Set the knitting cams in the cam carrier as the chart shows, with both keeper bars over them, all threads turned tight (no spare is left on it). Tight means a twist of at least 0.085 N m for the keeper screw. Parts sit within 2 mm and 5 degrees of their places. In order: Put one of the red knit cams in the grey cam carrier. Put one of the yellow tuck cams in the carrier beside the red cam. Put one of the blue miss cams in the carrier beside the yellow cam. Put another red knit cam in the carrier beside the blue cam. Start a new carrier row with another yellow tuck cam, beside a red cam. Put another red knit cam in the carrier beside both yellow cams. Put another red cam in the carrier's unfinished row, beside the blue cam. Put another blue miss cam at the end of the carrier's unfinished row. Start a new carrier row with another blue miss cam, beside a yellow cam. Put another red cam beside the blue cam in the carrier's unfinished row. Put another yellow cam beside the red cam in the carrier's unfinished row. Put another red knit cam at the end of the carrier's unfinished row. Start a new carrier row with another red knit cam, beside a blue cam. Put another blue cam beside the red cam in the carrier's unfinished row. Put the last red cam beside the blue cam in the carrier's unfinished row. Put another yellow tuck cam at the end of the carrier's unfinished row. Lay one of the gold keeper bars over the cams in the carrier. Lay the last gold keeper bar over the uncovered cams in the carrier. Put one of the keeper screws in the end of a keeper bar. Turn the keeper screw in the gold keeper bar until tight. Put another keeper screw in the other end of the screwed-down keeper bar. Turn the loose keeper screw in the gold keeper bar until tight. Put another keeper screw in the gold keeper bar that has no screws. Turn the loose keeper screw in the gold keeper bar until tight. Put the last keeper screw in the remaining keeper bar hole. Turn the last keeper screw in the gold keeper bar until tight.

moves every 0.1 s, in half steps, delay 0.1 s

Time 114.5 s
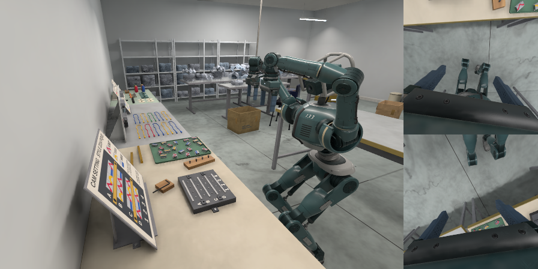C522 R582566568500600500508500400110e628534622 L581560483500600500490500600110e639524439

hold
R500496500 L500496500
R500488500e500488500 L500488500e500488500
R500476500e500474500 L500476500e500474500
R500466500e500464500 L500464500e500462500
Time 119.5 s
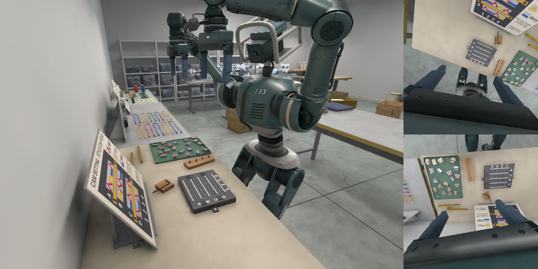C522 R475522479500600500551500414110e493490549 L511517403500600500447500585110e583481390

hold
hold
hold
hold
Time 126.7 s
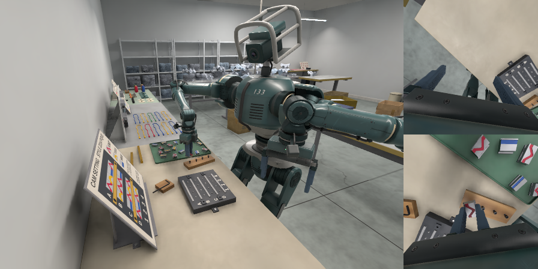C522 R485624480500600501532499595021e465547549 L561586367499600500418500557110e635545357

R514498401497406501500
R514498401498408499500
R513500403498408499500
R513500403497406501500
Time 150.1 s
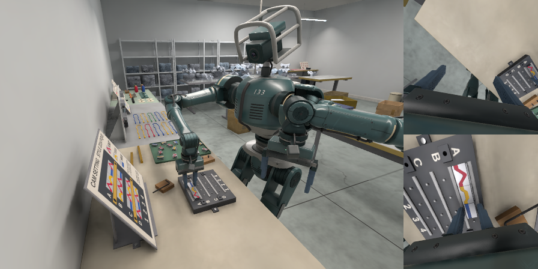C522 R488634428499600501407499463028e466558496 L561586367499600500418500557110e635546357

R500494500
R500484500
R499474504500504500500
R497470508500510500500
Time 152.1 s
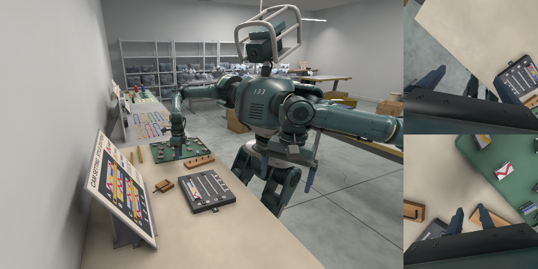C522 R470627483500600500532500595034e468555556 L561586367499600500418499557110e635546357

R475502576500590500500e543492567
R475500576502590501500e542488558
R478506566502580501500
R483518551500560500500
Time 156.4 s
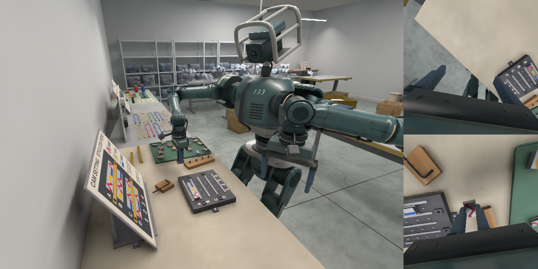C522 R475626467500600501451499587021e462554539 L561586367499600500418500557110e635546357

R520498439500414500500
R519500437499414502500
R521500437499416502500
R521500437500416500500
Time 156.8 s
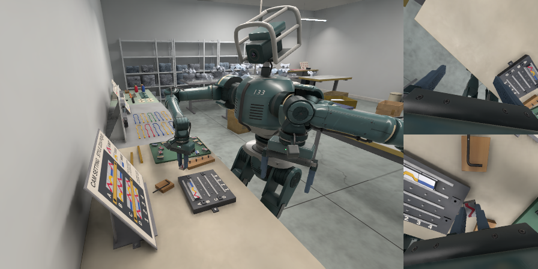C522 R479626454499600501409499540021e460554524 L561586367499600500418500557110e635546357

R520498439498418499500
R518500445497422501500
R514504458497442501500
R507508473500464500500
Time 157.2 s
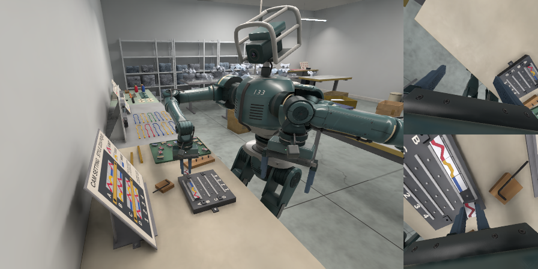C522 R483626441499600500402499480021e461554510 L561586367499600500418500557110e635546357

R504512489500482500500
R501512498
R500508500
hold
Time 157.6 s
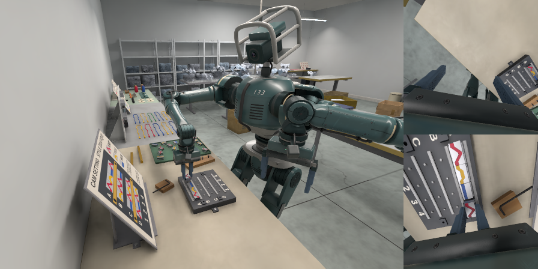C522 R484628437499600500407499464021e462556506 L561586367499600500418500557110e635546357

hold
hold
R499504502
R499510502
R500514500
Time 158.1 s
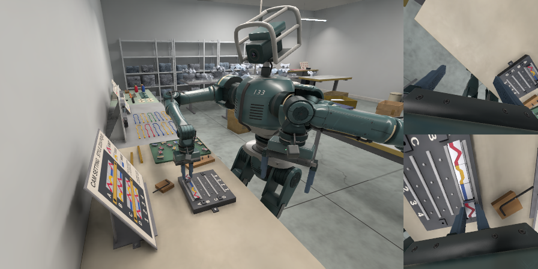C522 R484629437499600500407499464021e462556506 L561586367499600500418500557110e635546357

R501514496
R501514498
R500512500e501498496
R500508500
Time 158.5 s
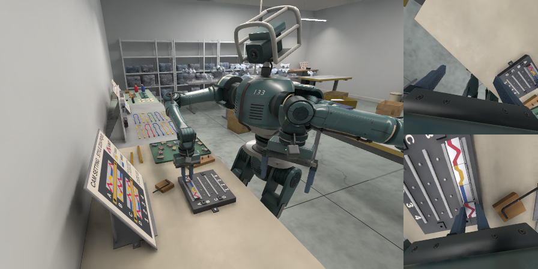C522 R484632437499600500407499464021e463558506 L561586367499600500418500557110e635546357

R500504500
R500506500
hold
hold
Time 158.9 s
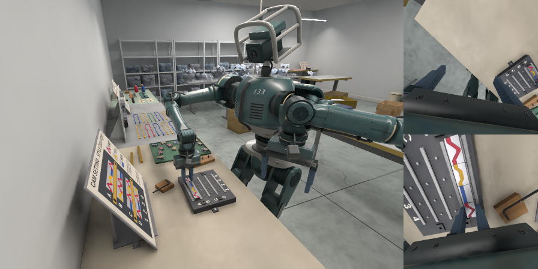C522 R485633437499600500407499464021e463557505 L561586367499600500418500557110e635545357

R500500500500500500510
R500500500500500500505
hold
hold
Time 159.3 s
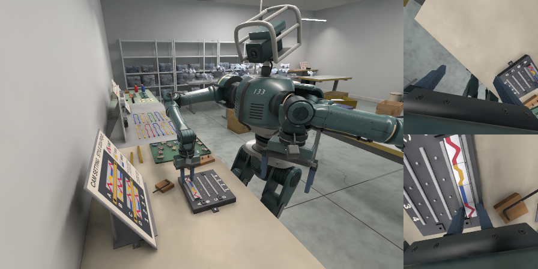C522 R485633437499600500407499464027e463557505 L561586367499600500418500557110e635545357

R500498500
R500488500
R497478501
R493474508500496500500
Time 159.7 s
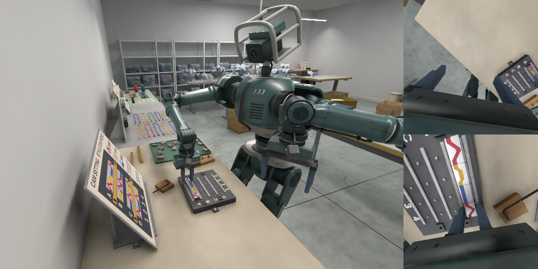C522 R485632437499600500407499464026e463557505 L561586367499600500418500557110e635545357

R487476521500488500500
R467484548500470500500
R450494576500454500508
R437500595500444500500
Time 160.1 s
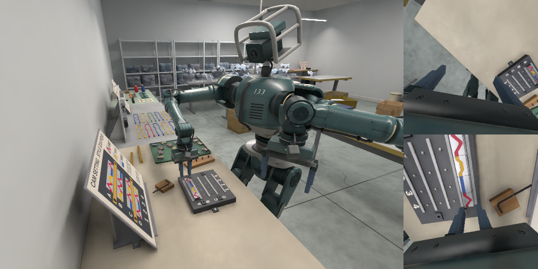C522 R481627442499600500411499453026e461554512 L561586367499600500418499557110e635545357

R430500603500438500500
R429500607500436500500
R428502609500436500500
R428502609502436501500e526482599
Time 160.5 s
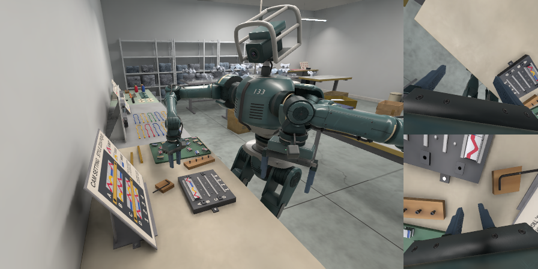C522 R466627464499600499440499420034e461551536 L561586367499600500418499557110e635545357

R429500607502436501500
R429498605502436501500
R432502602502438501500
R443514584502448501500
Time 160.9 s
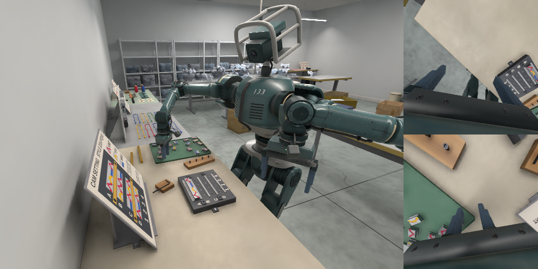C522 R449627490500600500490500401034e470549560 L561586367499600500418499557110e635545357

R459524560500462500500
R479526531500480500500
R492524510
R500514500
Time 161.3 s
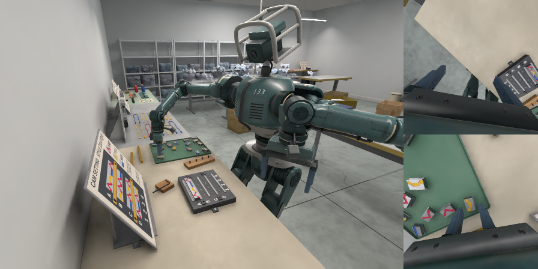C522 R442631501501600499512499401034e472550564 L561586367499600500418499557110e635545357

R500504500
hold
hold
R500510500500498500500
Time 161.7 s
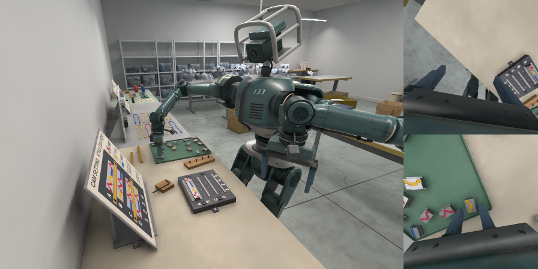C522 R441633501501600500513500401034e472550564 L561586367499600500418500557110e635545357

R500520500500496500500
R502526501
R501524498
R501514498
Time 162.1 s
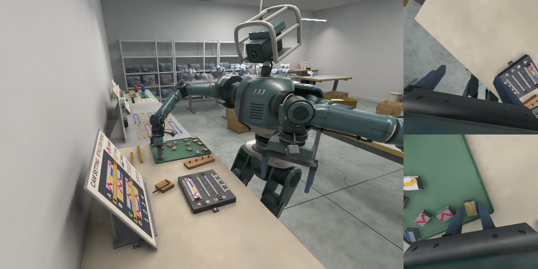C522 R442638502501600500515500401034e472551563 L561586367499600500418500557110e635545357

R500504500
hold
R500500500500498500478
R500500500
hold
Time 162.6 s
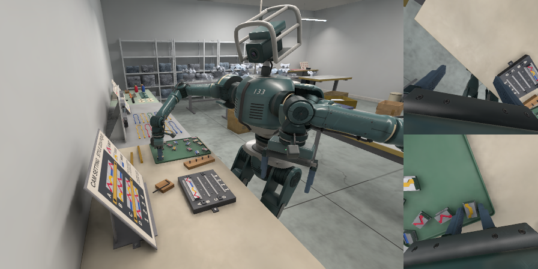C522 R441639501501600500515500401033e471552562 L561586367499600500418500557110e635545357

hold
hold
hold
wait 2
R500488500
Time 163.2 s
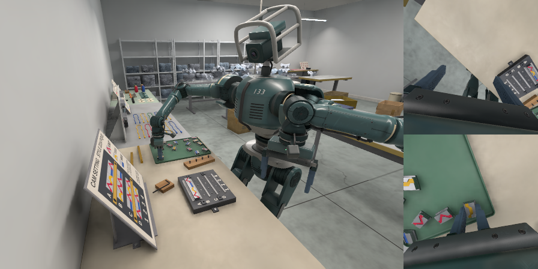C522 R441639501501600500515500401021e471552562 L561586367499600500418500557110e635545357

R501472498500502500500
R504452493500504500500
R513440481500508500500
R533454452500520500500e487484481
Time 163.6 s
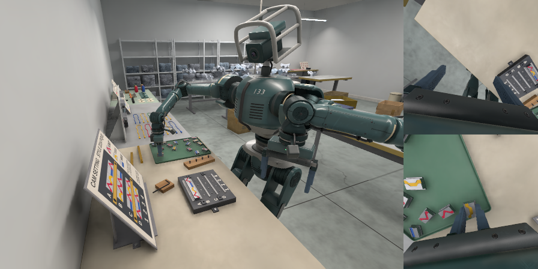C522 R442631500500600500513500401021e472551564 L561586367499600500418500557110e635545357

R555478423500534500500e474486458
R568492403500544500500
R576496392500548500500
R579500389500550500500
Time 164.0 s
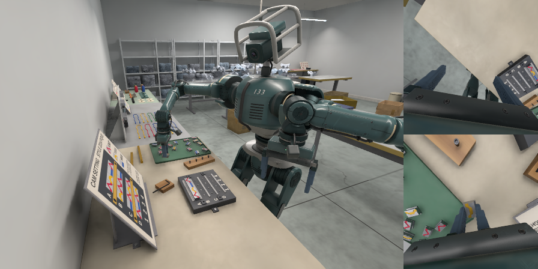C522 R454626483500600500486500401021e468548556 L561586367499600500418500557110e635546357

R579500389498550499500
R579500389499550497500
R579500389501550498500e484508383
R579500389500550500500e495510376
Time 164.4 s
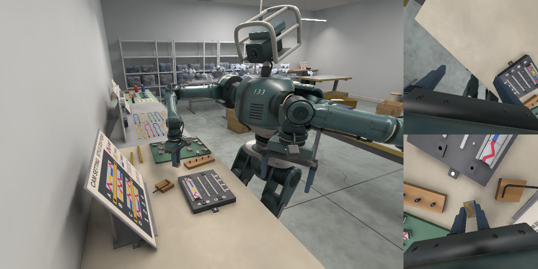C522 R472627459500600500451500413021e461551533 L561586367499600500418500557110e635546357

R577498389497550501500e506514380
R576498390498550499500e517512379
R576498392500550500500
R575500394500548500500
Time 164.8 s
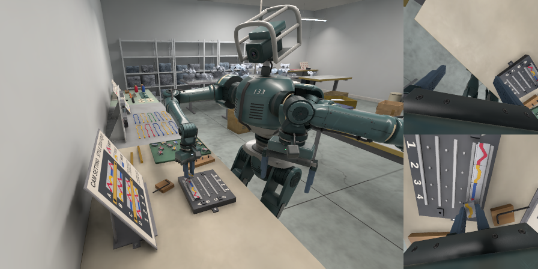C522 R491627432499600501420500440021e464554499 L561586367500600500418500557110e635546357

R571500401500546500500
R552502427498534499500
R532508454498520499500
R513512479498510499500
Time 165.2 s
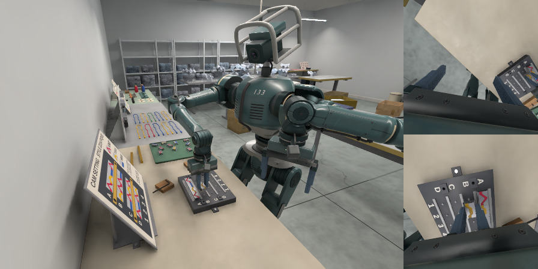C522 R502627416499600501408500461021e471556483 L561586367499600500418500557110e635546357

R502514494
hold
hold
hold
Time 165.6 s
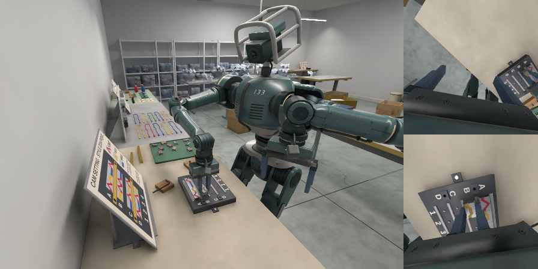C522 R503629414499600500407500464021e473558481 L561586367499600500418500557110e635546357

R500504500
R500510500
R499514502
R499514502
R500514500
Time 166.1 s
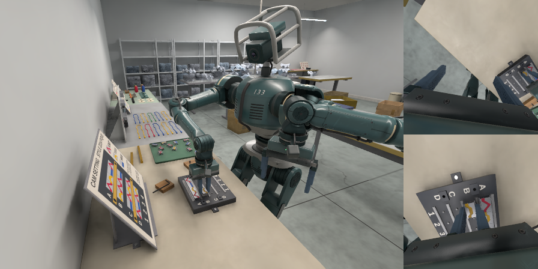C522 R503632415499600500407500464021e473560481 L561586367499600500418500557110e635546357

R501512498
R500508500
R500506500
hold
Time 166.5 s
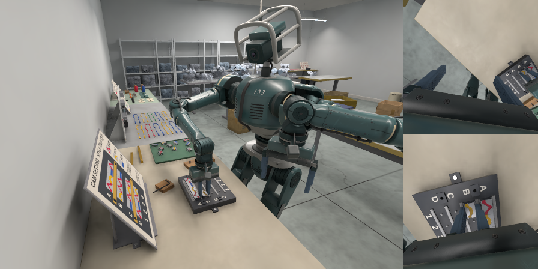C522 R503634414499600500407500464021e474561481 L561586367499600500418500557110e635546357

hold
hold
R500500500
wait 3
R500500500500500500510
R500502500500500500505
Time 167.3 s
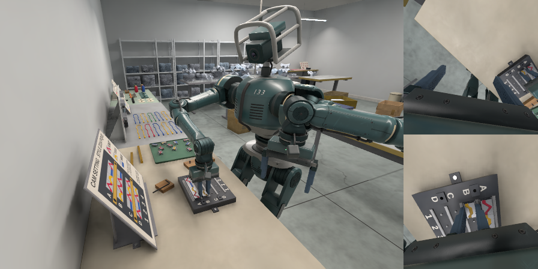C522 R503634414499600500407499464021e474561481 L561586367499600500418500557110e635546357

hold
hold
R500498500
R500488500
R499476504500502500500
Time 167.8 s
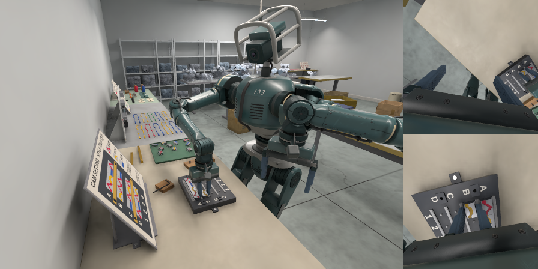C522 R503634414499600500407499464026e474561481 L561586367499600500418500557110e635546357

R499468510500506500500
R496470526502520501500
R489484559502544501500
R481496590500564500508
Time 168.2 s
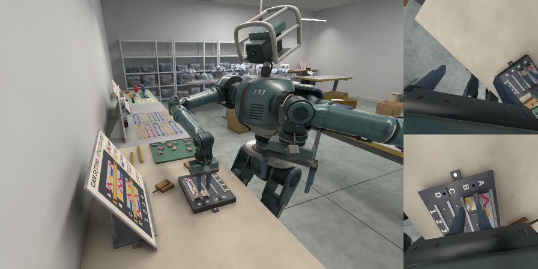C522 R503628417499600501404499471026e472557483 L561586367499600500418499557110e635546357

R474500611500578500500
R471502619501588498500
R470502623501590498500
R470500623503590499500
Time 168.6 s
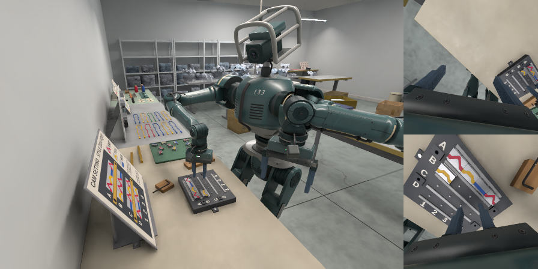C522 R497627440499600500404499526034e463557504 L561586367499600500418499557110e635546357

R470500623503590499500
R470502623503590499500e508496640
R470502623502590501500e521488640
R470502623502590501500
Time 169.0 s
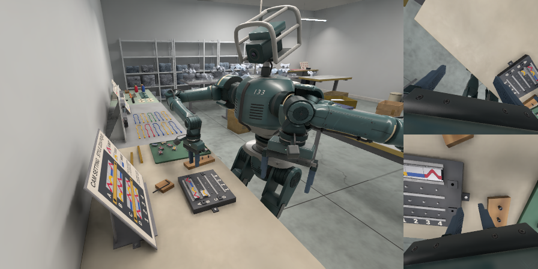C522 R490627470500600500448500586034e463556541 L561586367499600500418499557110e635546357

R474500624500590500500
R475500625501590498500
R478502623503590499500
R482502623502590501500
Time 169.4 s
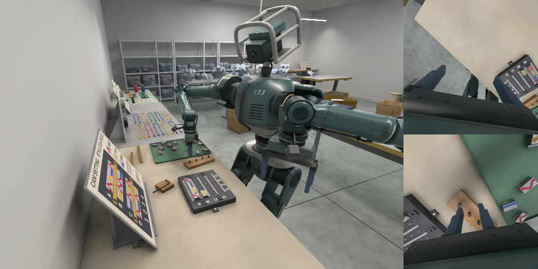C522 R485627493500600499506501600034e474555566 L561586367499600500418499557110e635546357

R487500622502588501500
R491504615502580501500
R495514591502564501500
R497524560500542500500
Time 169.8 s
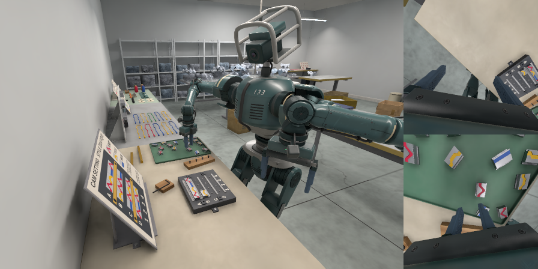C522 R482628519500600500566500575034e497548589 L561586367499600500418499557110e635546357

R499528529500520500500
R499522508
R500510500
hold
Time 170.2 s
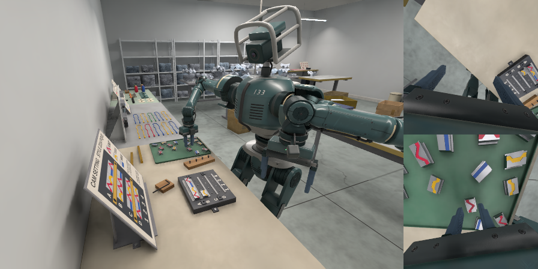C522 R482633527500600500579501561034e504546592 L561586367499600500418500557110e635546357

hold
R501510498501502498500
R501520498
R501524498
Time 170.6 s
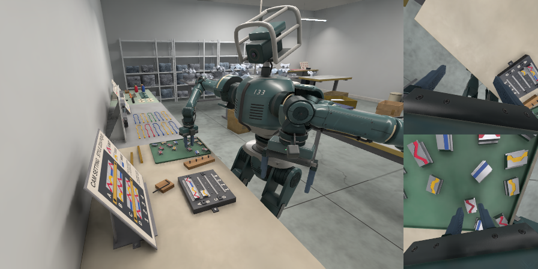C522 R482635527501600500580500560034e502547591 L561586367499600500418500557110e635546357

R501522498
R500514500
hold
R500500500
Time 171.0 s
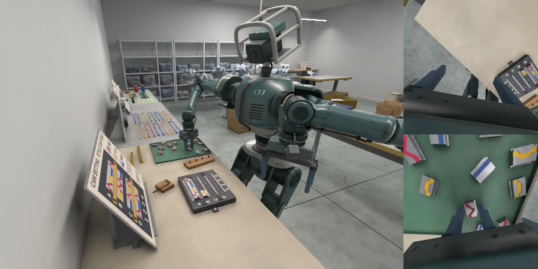C522 R482639527501600500580500560034e500548590 L561586367499600500418500557110e635546357

R500500500500500500478
hold
hold
hold
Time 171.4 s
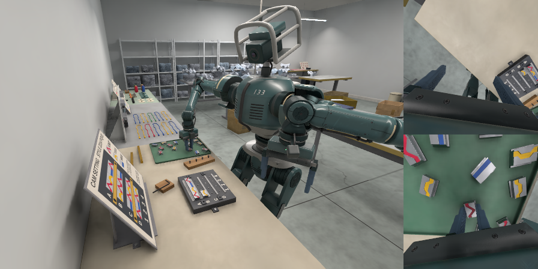C522 R482639527501600500580500560022e500548590 L561586367499600500418500557110e635546357

hold
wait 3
R500488500
R501472498
R501452492499494502500
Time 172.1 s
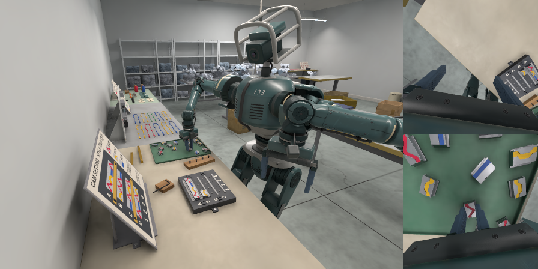C522 R482638527501600500580499560021e501547591 L561586367499600500418500557110e635546357

R500440481500484500500
R499452451502462501500
R500476418500438500500
R506492394500420500500
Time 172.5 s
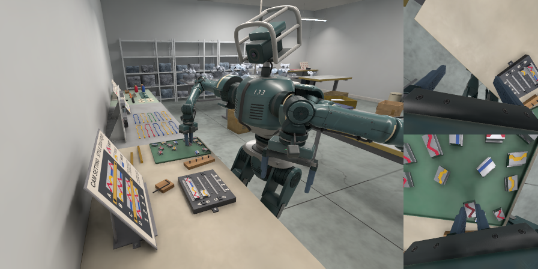C522 R482626519500600500565500576021e495549587 L562586367499600500418500557110e635546357

R509498385500412500500e387526403
R513500384500408500500e394518389
R515498385500408500500e408514379
R521500385498408499500e425516370
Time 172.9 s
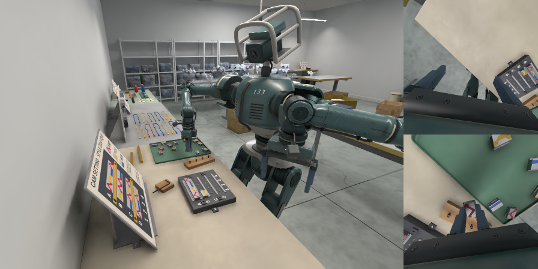C522 R483626498500600501513499599021e477553570 L561586367499600500418500557110e635545357

R524500384498408499500e439510366
R526500384498410499500
R528498385498410499500
R528498385497408501500
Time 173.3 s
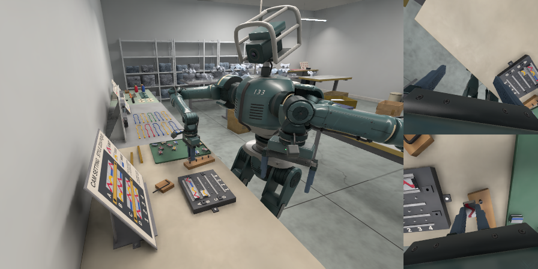C522 R488626473500600501446499584021e463556541 L561586367499600500418500557110e635546357

R530498385497408501500
R528500385498408499500
R527500387500408500500
R525500388497412501500e525494386
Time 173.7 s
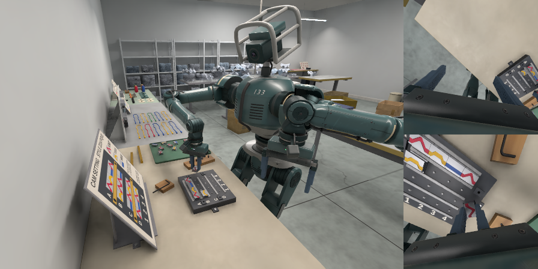C522 R495626448500600501405499530021e461557512 L561586367499600500418500557110e635546357

R522500396497418501500e528490402
R515502423498438499500e525498430
R508506452498462499500
R501512479498482499500
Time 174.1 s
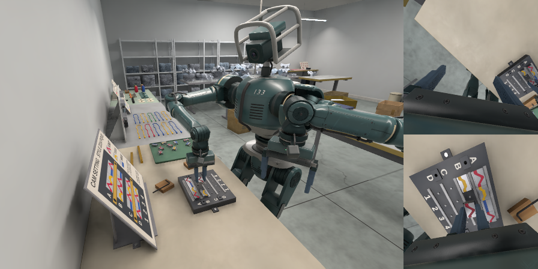C522 R500626426499600501404499472021e467556491 L562586367500600500418500557110e635546357

R499514496
R498510499
hold
R500500500
